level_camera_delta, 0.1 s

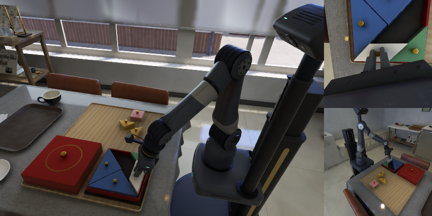R -70 664 494, -38 93 -3, -7 0 100, 13. Base. Camera 1496, 2 58 81, 100 -4 0

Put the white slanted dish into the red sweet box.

R502511499500500500487 B500500500
